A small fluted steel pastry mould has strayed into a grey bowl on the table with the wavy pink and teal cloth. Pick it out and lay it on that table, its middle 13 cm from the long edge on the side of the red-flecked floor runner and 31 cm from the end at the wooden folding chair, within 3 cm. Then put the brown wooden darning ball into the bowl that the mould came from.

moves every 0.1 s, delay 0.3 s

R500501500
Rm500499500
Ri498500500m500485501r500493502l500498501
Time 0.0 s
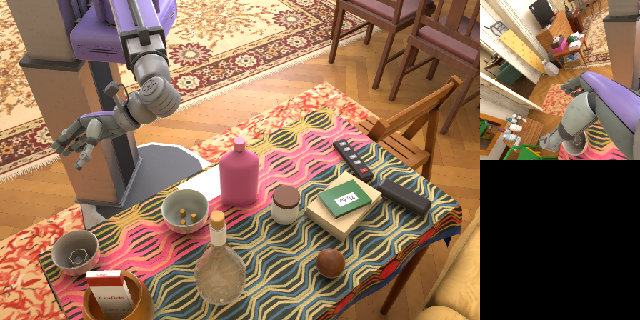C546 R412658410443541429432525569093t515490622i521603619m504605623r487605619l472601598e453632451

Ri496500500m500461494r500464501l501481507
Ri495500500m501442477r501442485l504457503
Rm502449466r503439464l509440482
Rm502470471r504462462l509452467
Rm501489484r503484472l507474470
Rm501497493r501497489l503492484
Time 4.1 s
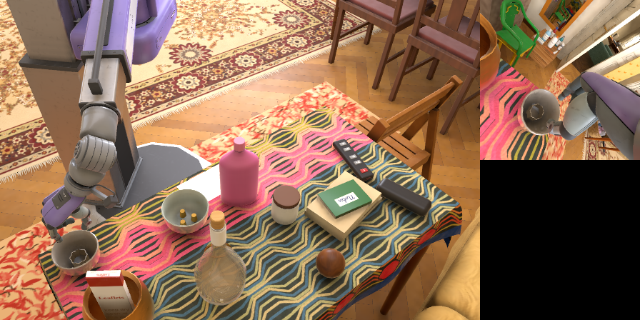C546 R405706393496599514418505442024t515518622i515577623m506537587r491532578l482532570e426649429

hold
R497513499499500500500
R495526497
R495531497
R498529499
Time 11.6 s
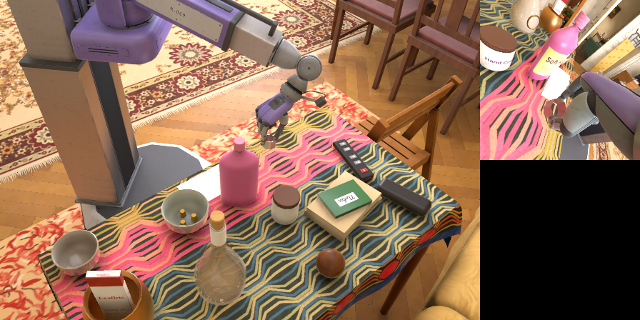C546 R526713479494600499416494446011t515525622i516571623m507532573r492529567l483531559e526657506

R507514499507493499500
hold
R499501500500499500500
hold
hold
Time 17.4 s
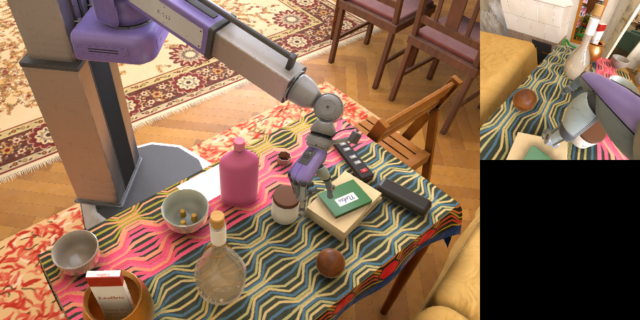C546 R548704411528589464419502442048t515501622i515594621m507536587r492531578l482532570e535656463

R503504483499501499500
hold
R499500500
R499500501499500500500
hold
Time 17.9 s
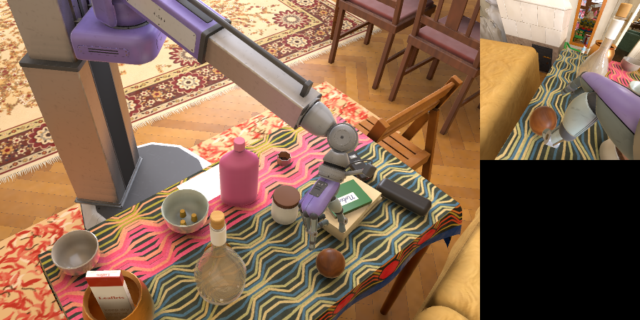C546 R552708392526588460416501446048t515501622i515594621m507536587r492531578l482532570e542661446

hold
R502512497
R504523494500500501500
R505528493
R505526493
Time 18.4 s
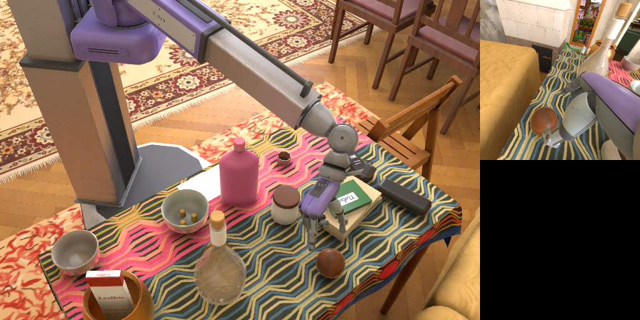C546 R552708392527587459416500446048t515501622i515594621m507536587r492531578l482532570e542661446

R504522493
R503520494
R502516496
R502511497
R501506498
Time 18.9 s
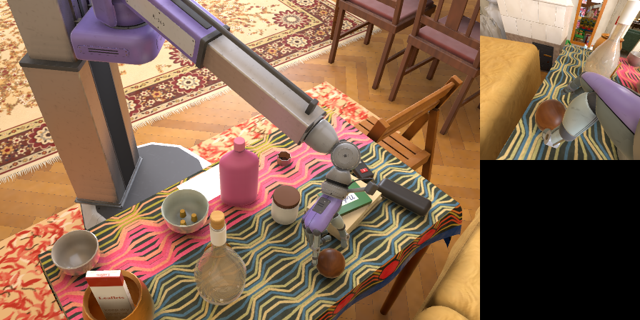C546 R555720389526588459416500446048t515501622i515594621m507536587r492531578l482532570e545671443

hold
hold
R499500501t500502500i500498500
Rt500505500i500495501
Rt500509500i500492501
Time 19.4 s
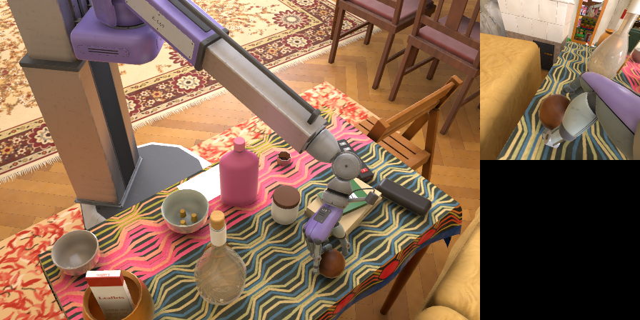C546 R556725387526588459416500446048t515501622i515593621m507536587r492531578l482532570e546676441

Rt500511500i500492501
Rt500509500i500492501
Rt500498500i500492501m500500499
Rt501503500i501486500m500499497r500499497l501500498
Rt501511499i501482499m500498496r500499496l501499496
Rt501516499m500498496r500499496l502499496
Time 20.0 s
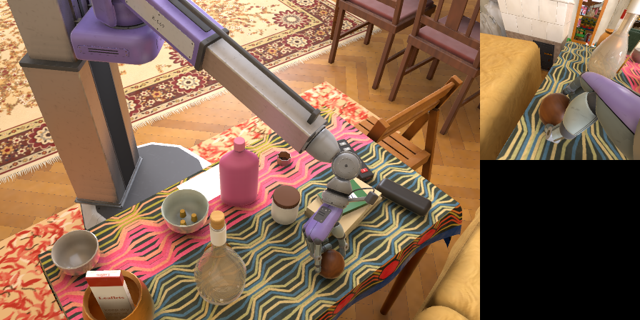C546 R556725387526588459416500446036t515510622i515586623m507536587r492531578l482532570e546676441

Rt501520498i501485499m500498496r500499496l502499496
Ri501484499m500498496r500499496l502500496
Rm500499496r500499496l501499496
Rt502516498i502481499m500499496r500499496l501499496
R499496501m500499496r500499496l500499496
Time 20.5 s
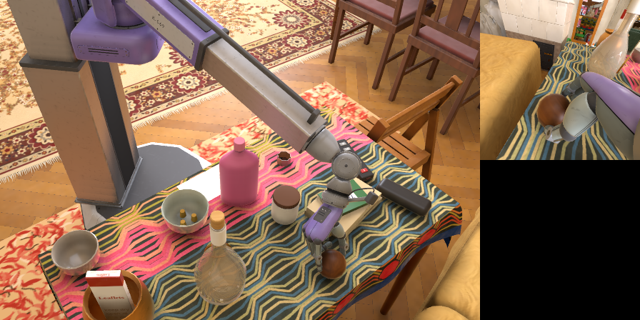C546 R556725387526588459416500446033t515509622i515581623m507534581r492530574l483531565e546676441

R499491502t501515498m500499496r500499496
R498482503m500499496r500499496
R497475504m500499496r500500496l500501499
R496469505
R496470506m500500497r500500497l500501499
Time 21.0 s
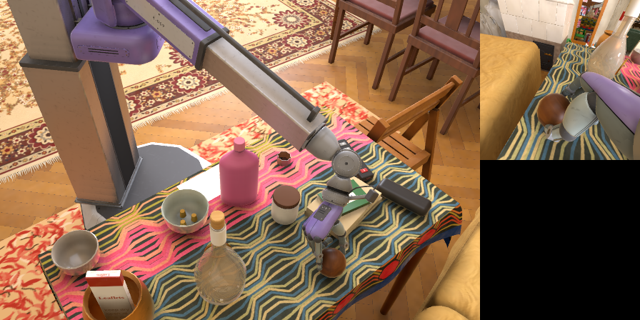C546 R556723388526588459416500446032t515509622i515581623m507532575r492529568l483530559e546674441

R497480504
Rm500501498r500500497
R499499500
hold
hold
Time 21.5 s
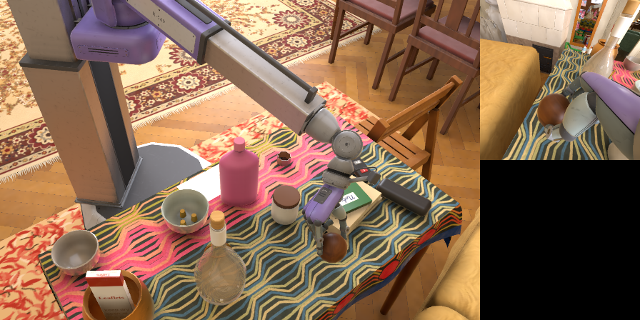C546 R554710390526588459416500446031t515509622i515581623m507532571r492528565l483531557e544663444

hold
R490492503501504499500
R479484507503507498500
R465482511504508497500
R456486515504508497500
R450489516504508498500
R447490516504507498500
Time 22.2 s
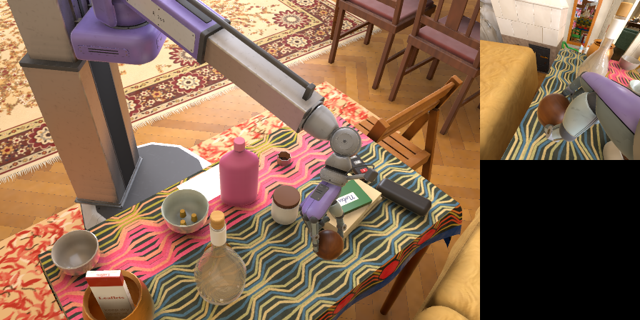C546 R551707391525588460413502450032t515509622i515581623m507532570r492528564l483531556e542659444

R447491516504506498500
R447492515504506498500
R447492513504507499500
R446493511503507499500
R446495509503506498500
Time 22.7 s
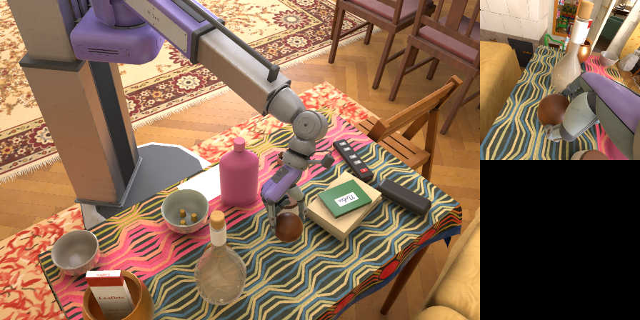C546 R526701398524590463408509461032t515509622i515581623m507532570r492528564l483531556e520651448

R446496508504506498500
R445498505504506499500
R445499503504506499500
R445500501505506498500
R445500499505506498500
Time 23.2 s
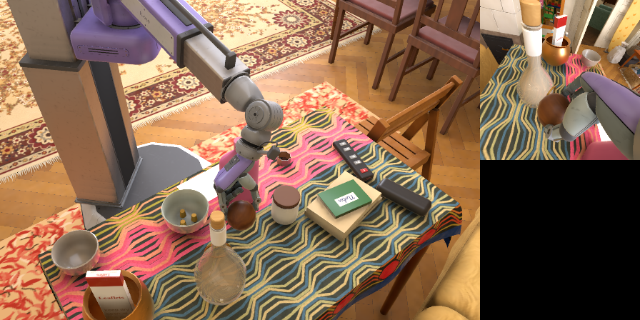C546 R498698404524591466405515472032t515509622i515581623m507532570r492528564l483531556e497646451

R445502496506506499500
R445503494506505499500
R446503493507505499500
R446504492507505499500
R446505490508505499500
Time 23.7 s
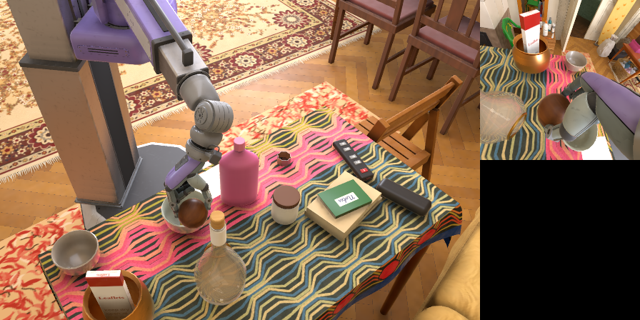C546 R470697404524593471403520484032t515509622i515581623m507532570r492528564l483531556e473643448

R445506489508505499500
R446506489509504499500
R447507490510504499500
R447507489510504499500
R448508488510504499500
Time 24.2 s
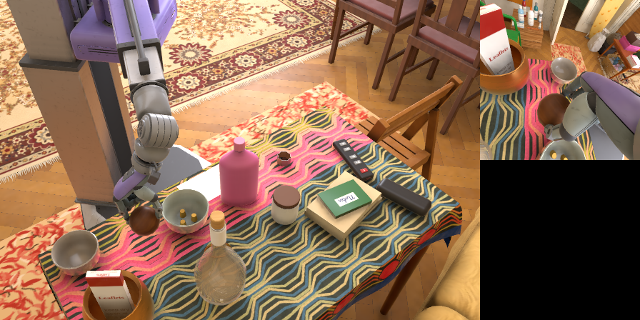C546 R442700399525595482403524495032t515509622i515581623m507532570r492528564l483531556e450642437

R449508488510504499500
R453508490510504499500
R462507492508503499500
R471505494506502500500t502515498i501482498
R484503497
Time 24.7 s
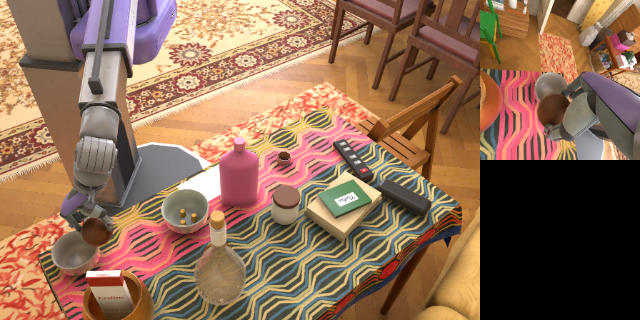C546 R415703394527596498404527506032t515509622i515581623m507532570r492528564l483531556e427644422

hold
hold
hold
Rt500514498i501484499
Rt500513498
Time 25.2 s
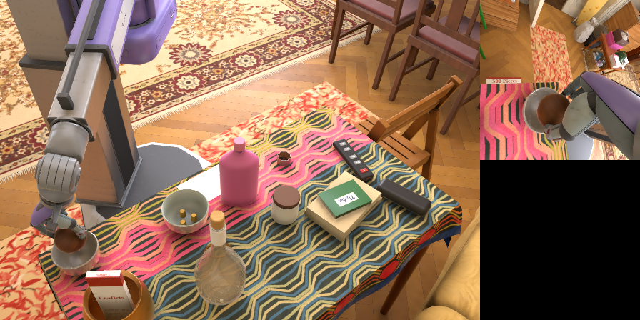C546 R402706392528596506405527511032t516509622i515581623m507532570r492528564l483531556e416646414

R502500501
hold
Ri502484499
hold
Rt500512498
hold
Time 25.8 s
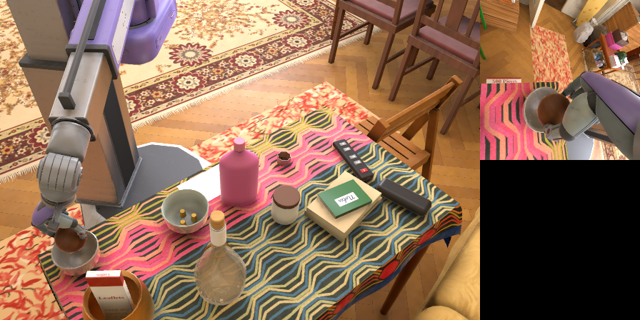C546 R403706392528596505404527511032t516510622i514581623m507532570r492528564l483531556e417646414

R500507501t499511498
R499518501t499511499
R499526501500500499500
R500527500
R500524500500500500500
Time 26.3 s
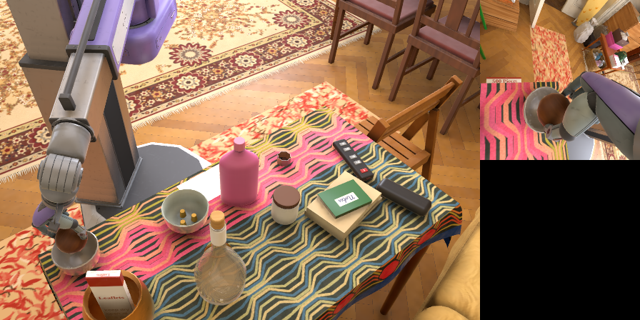C546 R403707392528596505404527511032t515510622i515581623m507532570r492528564l483531556e417647414

R500521501
R500518501
R501515501
R501512500
R501509500
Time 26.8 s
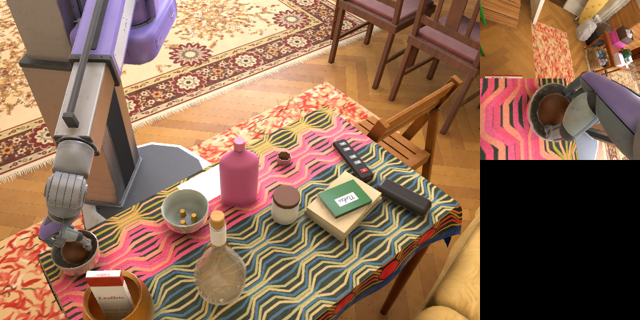C546 R403720392528596506405528511032t515509623i515581623m507532570r492528564l483531556e416657414

R500506501
hold
hold
hold
Rt500506500i500493500r500500499
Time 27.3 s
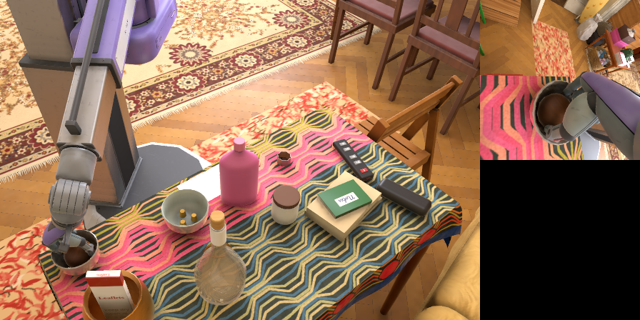C546 R403724392528596506404527511032t515509623i515580623m507532570r492528564l483531556e416662413

Rt500499500i500501500r500500499
Rr499500500
Rr499500500
Rt500499500i500501500r500500499
Ri500502500r501500500
Rt500495500i500506500m500500501l500500501
Rt500496499i500509499m500501508r499501505l500500502
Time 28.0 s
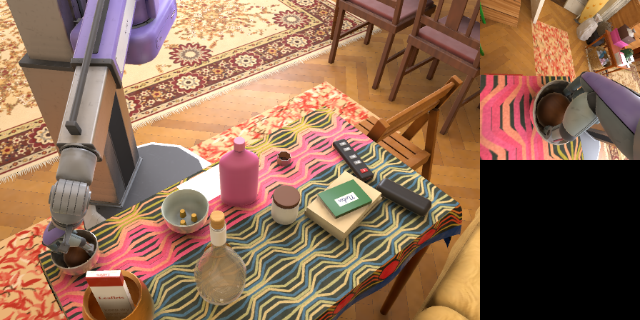C546 R403724392528596506404527511034t515507623i515581623m507532570r492528564l483531556e416662414

Rt500496499m500502509r499501505l500500509
Ri501507499m500502509r499503507l500501510
R500496500m500503508r500502508l500500506
R501487500t500499500i500502500m499502509r499501507l500502508
R501474501i500496500m499501506l500501505
R501462501t500507500i500489501m500499500r500500499l500500501
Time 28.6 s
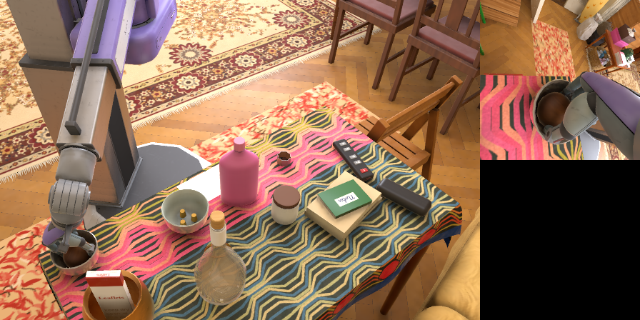C546 R402724392528596506405528511037t515508622i515587623m507534579r492531572l482531565e416662414

R501453505t500505500i500492501m500499498r500500498l500500499
R502450512t500498501i500502500m500500499l501500500
R502455519t500489500i500513498m500501502r500500501l500501502
R503465523t500487500i500515498
R503478519m500501502r500500501l500501502
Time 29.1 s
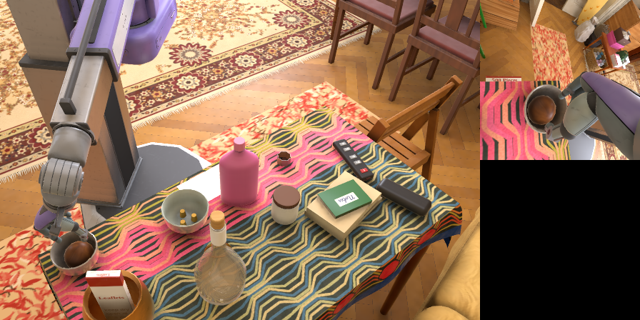C546 R403707393528596505405528511031t515511622i516581623m506535584r491531576l482532568e416650415

R502490510
hold
Rl500500501
hold
hold
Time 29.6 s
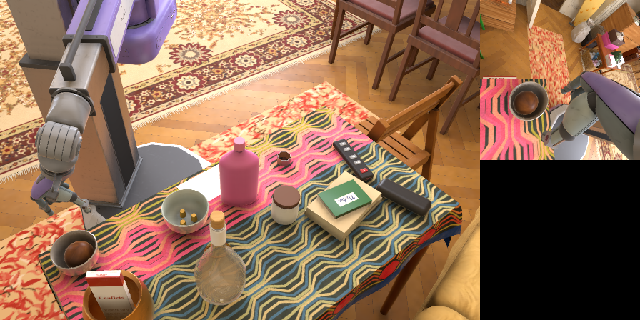C546 R404694401528596505405528511053t515498622i516596621m506536587r491531578l482532570e417636423

hold
hold
hold
hold
hold
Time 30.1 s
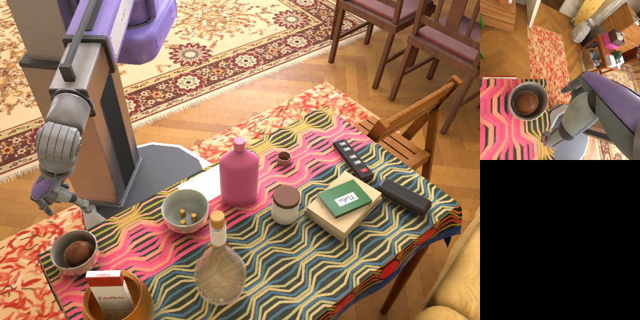C546 R404694400528596506405528511054t515497622i516596621m506536587r491531578l482532570e417636423

hold
hold
hold
hold
hold
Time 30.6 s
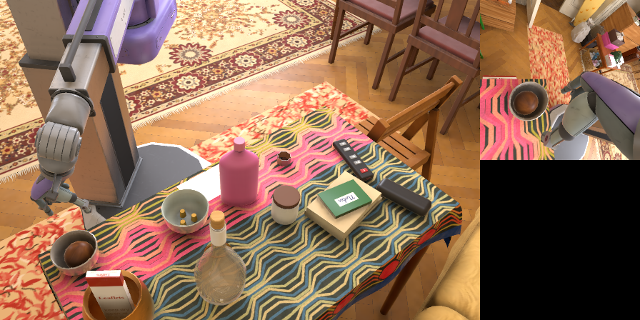C546 R404694400528596506405528511054t515497622i516596621m506536587r491531578l482532570e417636423

done
